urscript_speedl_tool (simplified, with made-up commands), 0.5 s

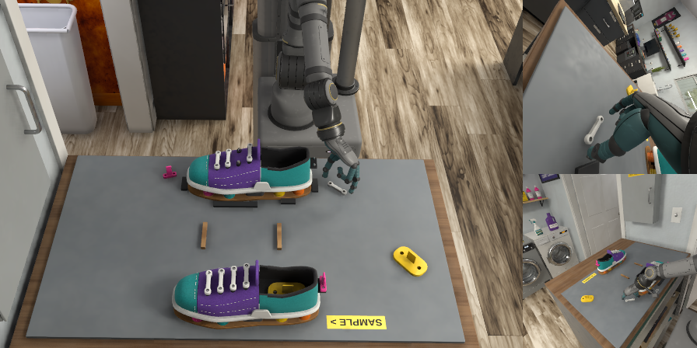R 194 1100 957, -20 95 -23, 76 0 -65, 43, tips 12 1 105, 12 78 105, 5 36 62. Base. Camera 1997, 1 75 67, 100 -1 0

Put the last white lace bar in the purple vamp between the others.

speedl(in_tool([0.010, -0.002, 0.030, 0.00, 0.00, 0.00]), a=5)
rq_move(127)
set_thumb([0.000, 0.004, 0.000])
set_index([0.000, -0.007, 0.000])
set_middle([0.000, 0.000, 0.000])
set_base([0.000, 0.000, 0.000])
